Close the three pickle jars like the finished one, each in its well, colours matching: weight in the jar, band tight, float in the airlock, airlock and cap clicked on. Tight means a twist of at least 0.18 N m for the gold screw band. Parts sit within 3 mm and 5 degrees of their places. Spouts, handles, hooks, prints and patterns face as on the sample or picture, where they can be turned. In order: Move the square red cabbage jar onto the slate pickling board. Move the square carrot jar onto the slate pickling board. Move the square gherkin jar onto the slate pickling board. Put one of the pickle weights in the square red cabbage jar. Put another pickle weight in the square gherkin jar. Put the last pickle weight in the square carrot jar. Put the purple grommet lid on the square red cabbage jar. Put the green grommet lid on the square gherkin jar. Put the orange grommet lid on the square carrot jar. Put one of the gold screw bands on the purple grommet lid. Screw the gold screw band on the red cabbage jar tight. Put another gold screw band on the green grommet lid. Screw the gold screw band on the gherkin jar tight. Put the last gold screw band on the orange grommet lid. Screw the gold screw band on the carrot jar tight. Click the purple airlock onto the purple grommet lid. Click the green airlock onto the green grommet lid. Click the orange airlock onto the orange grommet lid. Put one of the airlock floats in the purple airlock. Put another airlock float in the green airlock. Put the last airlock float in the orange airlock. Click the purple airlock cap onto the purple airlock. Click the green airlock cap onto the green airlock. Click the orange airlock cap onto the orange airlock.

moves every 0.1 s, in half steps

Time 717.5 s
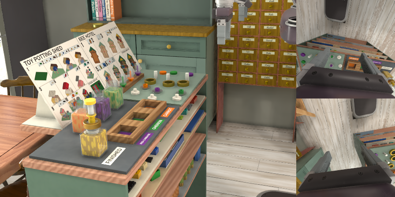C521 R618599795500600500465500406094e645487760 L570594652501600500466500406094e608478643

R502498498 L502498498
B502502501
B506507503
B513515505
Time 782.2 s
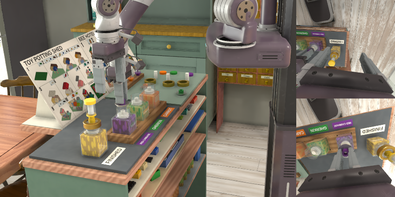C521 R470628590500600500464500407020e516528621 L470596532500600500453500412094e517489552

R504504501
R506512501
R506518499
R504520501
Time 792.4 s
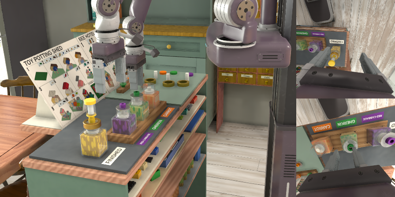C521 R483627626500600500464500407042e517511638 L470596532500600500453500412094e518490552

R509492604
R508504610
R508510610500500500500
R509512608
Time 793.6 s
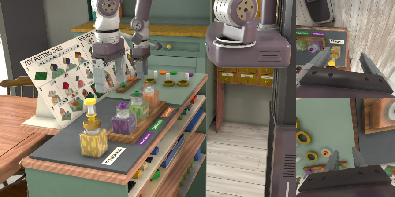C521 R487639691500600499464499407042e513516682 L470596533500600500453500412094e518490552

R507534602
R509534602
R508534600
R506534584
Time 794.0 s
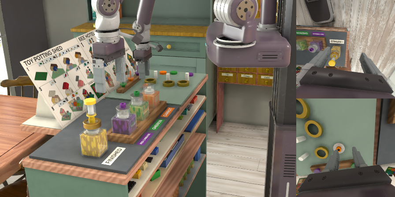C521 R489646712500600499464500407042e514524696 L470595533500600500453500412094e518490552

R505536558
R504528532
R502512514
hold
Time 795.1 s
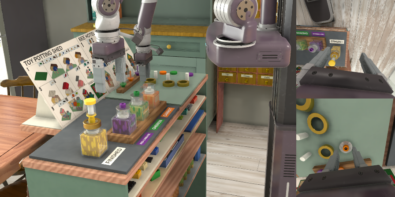C521 R489651718500600500464500407042e515531701 L470595533500600500453500412094e518490552

R502516500
R502532500
R502536500
R500530500
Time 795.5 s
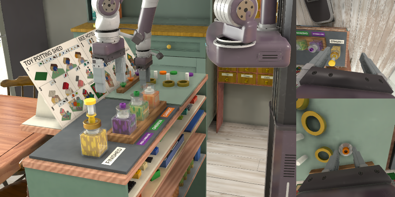C521 R489657718500600500464500407042e514535702 L470595533500600500453500412094e518490552

R502520500
hold
hold
R502500500
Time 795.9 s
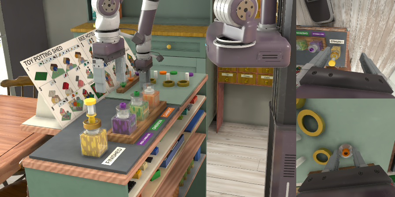C521 R489659718500600500464500407042e514538702 L470595533500600500453500412094e518490552

R502500500498500500470
hold
hold
hold
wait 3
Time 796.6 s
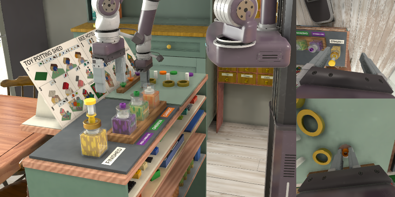C521 R489659718500600499464500407020e514538703 L470595533500600500453500412094e518490552

hold
R502498498
hold
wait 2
R502484500
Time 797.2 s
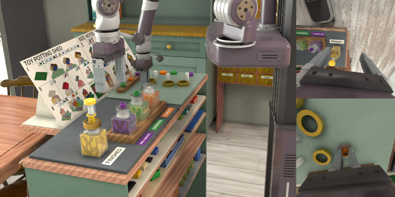C521 R489659717500600499464500407020e514538702 L470595533500600500453500412094e518490552

R501468494
R504448465
R508438433
R509436408
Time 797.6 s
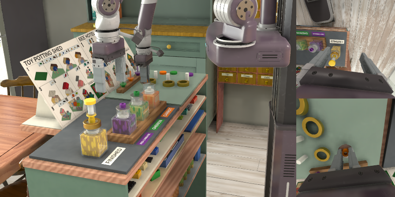C521 R489651713500600500464500407020e514528697 L470595533500600500453500412094e518490552

R509444396500500500500
R511448392
R511450392
R511450394
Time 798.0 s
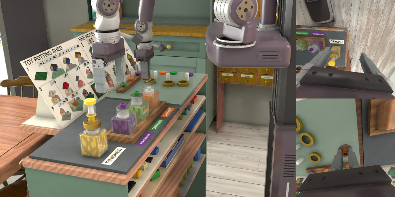C521 R491639689499600501464500407020e514516682 L470596532500600500453500412094e518490552

R509450392
R509450390
R511456392
R511464392
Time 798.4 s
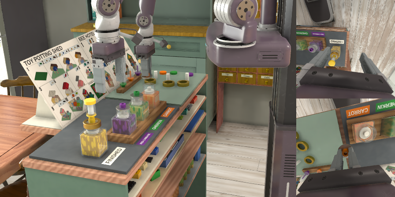C521 R492629667499600501464500407020e517506665 L470596532500600500453500412094e518490552

R509476396
R508496418
R506510447
R505512473
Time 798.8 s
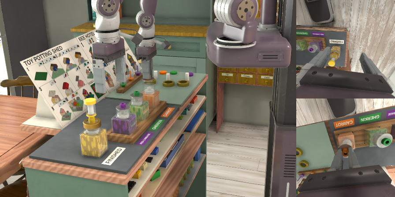C521 R493627650500600500464500407020e518505653 L470596532500600500453500412094e518490552

hold
R502500500500500500500
hold
hold
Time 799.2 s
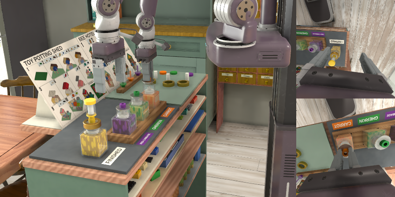C521 R493628648500600500464500407020e518506652 L470596533500600500453500412094e518490552

hold
hold
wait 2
R502498504
hold
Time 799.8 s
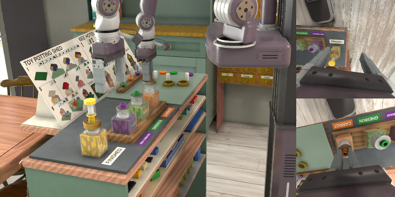C521 R493628648500600500464500407020e518506652 L470596532500600500453500412094e518490552

R502498504
hold
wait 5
R504508503
R504516503
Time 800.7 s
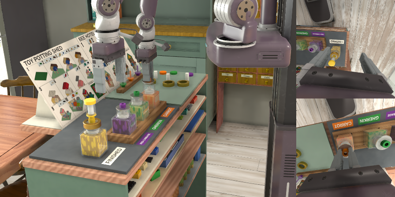C521 R494629649500600500464500407020e518506653 L470596532500600500453500412094e518490552

R504520503
R504520501
R504512501
hold
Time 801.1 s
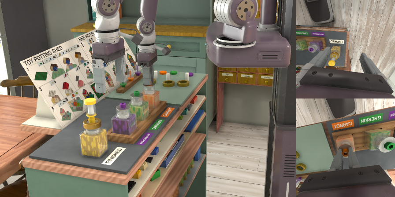C521 R494632649500600500464500407020e516509652 L470596532500600500453500412094e518490552

hold
R502500502500500500514
hold
hold
hold
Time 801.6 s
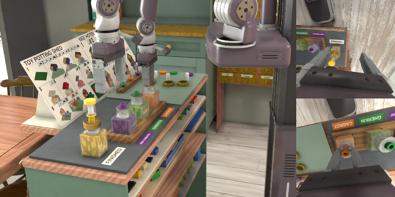C521 R494633649500600500464500407034e516509652 L470596532500600500453500412094e518490552

R502490502
R502476502
R510468519500500500540
R528470549
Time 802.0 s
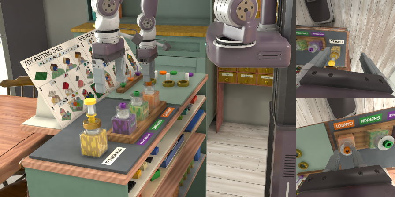C521 R495628651500600500464500407055e518506653 L470596532500600500453500412094e518490552

R542478575e509472553 Le498504500
R547494589
R550508593500500500500
R552518594
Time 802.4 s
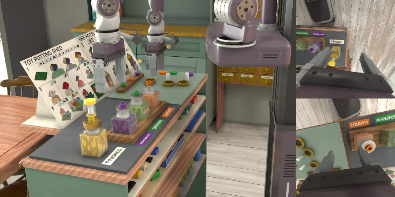C521 R503627667500600500464500407074e520502666 L470596533500600500453500412094e518490552

R552524594
R549530591500500500500e514526579 Le500500498
R547532589e532532577 Le498498500
R547532591e548534575 Le498498500
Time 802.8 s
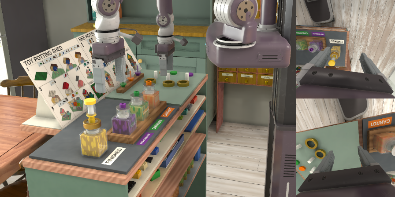C521 R515634688500600500464500407074e522507682 L470596532500600500453500412094e518490552

R547530591e553534574 Le498498500
R546530591e553534570 Le498498500
R546530591e553534568 Le498498500
R546530593e555534568 Le498498500
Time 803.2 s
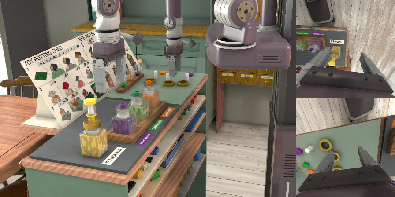C521 R525641706500600500464500407074e531514698 L470595533500600500453500412094e517490552

R545530589e554536564 Le498498500
R543532585e552538558 Le498498500
R537532572e540538549 Le498498500
R526532551e527536537 Le498498500
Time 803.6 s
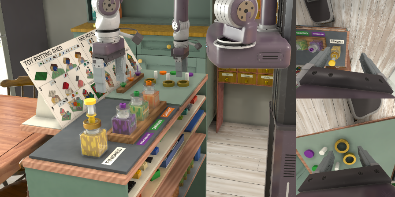C521 R533648722500600499464500407074e540521711 L470595533500600500453500412094e517489551

R516526528
hold
R502502504
hold
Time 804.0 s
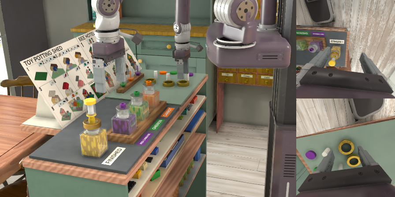C521 R534651725500600500464500407074e542525714 L470595533500600500453500412094e517489551

hold
hold
hold
R500498498 L502498500
hold
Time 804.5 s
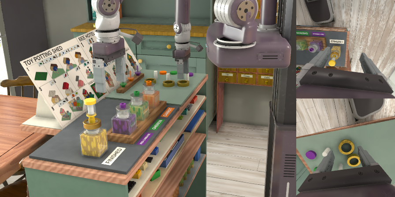C521 R534651725500600500464500407074e542525714 L470595533500600500453500412094e517489551

hold
hold
hold
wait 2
R504512498
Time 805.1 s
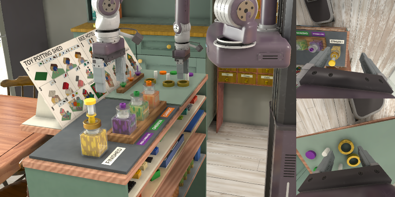C521 R534651724500600500464500407074e542525714 L470595533500600500453500412094e517489551

R503526496
R503534496
R502532498
R502528500500500502500
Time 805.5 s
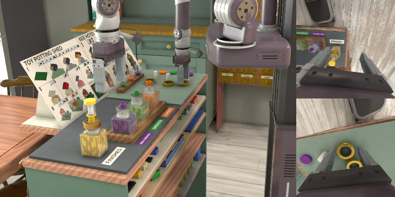C521 R534658724500600500464500407074e541531715 L470595533500600500453500412094e517489551

R502524500e500524500 Le500498500
R502516498e500518500
R500506500e502508498
hold
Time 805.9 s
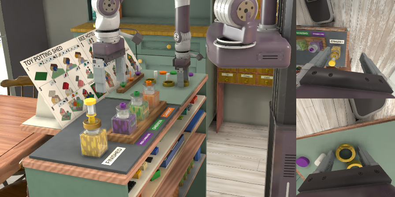C521 R534661724500600500464500407074e540535715 L470596533500600500453500412094e517489551

hold
R502498500
R502500500500500500470
hold
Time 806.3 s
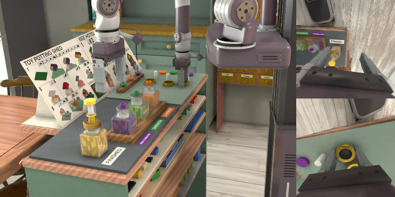C521 R534661724500600500464500407057e541535715 L470595533500600500453500412094e517489551

hold
hold
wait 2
R502474498
R499450494
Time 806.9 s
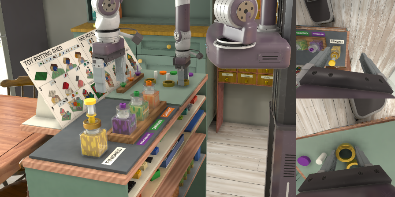C521 R534658724500600500464500407057e541533715 L470595533500600500453500412094e517489551

R488436469500492502500
R474436439500486502500
R464444418500482502500
R458452408500480502500
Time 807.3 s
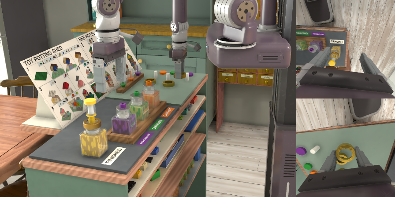C521 R528646711498600502473501404057e538521705 L470595533500600500453500412094e517489551

R456456405500480502500
R456454405500480502500
R454456407498480502500
R454454407499480504500
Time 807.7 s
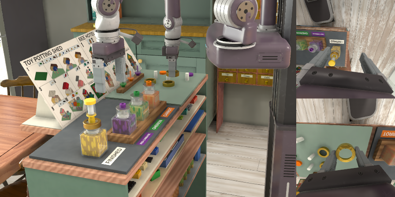C521 R519637691497600502487502401057e531512688 L470595533500600500453500412094e517489551

R454454405499480504500
R454454405499480504500
R452456403496480502500
R452460403496482502500
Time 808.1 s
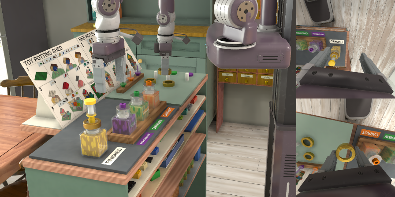C521 R510629672494600501501501400057e526504671 L470595532500600500453500412094e517489551

R452466401498482502500
R451472397498480502500e466478422 Le500502500
R449482395498480502500
R449488393497480504500
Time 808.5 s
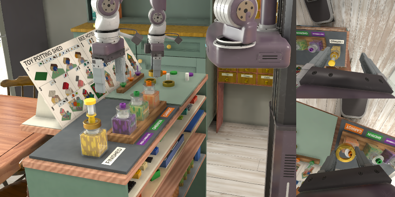C521 R499625651493600499514500401057e520499656 L470596532500600500453500412094e517489551

R450494391499480504500
R453496393499480504500
R453498393499480504500
R453498395496480502500
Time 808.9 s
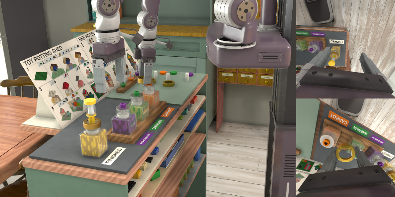C521 R491624632491600498527500404057e520502642 L470595532500600500453500412094e517489551

R453498395496480502500
R453498397497480504500
R455500397497482504500
R455500397496482502500
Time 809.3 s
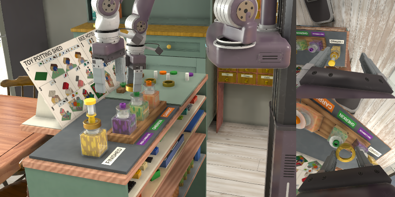C521 R479624608490599495541500409057e520508631 L470595532500600500453500412094e517489552

R455502399496480502500
R458508408497480504500
R472520435497480504500
R485528462499482504500
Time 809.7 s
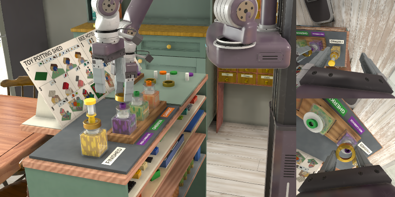C521 R471627591489599492553499415057e518518623 L470596532500600500453500412094e517489552

R494520485499488504500
R500508496
hold
hold
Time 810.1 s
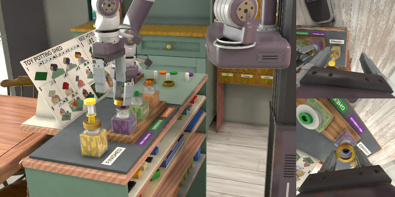C521 R471629590488599492556500417057e517521621 L470595532500600500453500412094e517489552

hold
hold
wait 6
R502496504
hold
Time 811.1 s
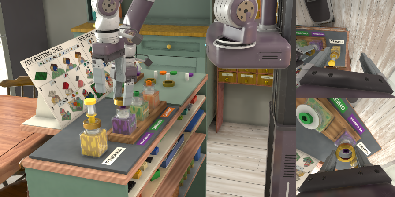C521 R471629590488599492556500417057e517521621 L470596532500600500453500412094e517489552

hold
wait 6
R506508501
R508518501
R508518501
